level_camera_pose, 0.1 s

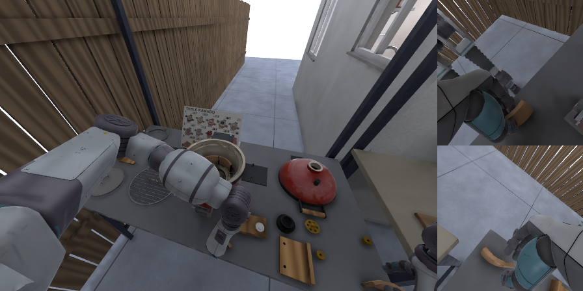R 546 621 63, 7 94 32, -20 33 -92, 31, tips 21 32 153, 34 84 155, 9 84 154. L 14 669 193, 17 95 28, 51 -32 80, 9, tips 22 -44 152, 34 -74 154, 9 -73 154. Base. Head 16 41. Camera 733, 0 66 75, 100 0 0
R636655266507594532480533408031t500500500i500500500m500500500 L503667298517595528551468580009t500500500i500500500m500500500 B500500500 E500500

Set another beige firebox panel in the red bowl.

L504661298516595528547468582000t502487495i499507497m499508496
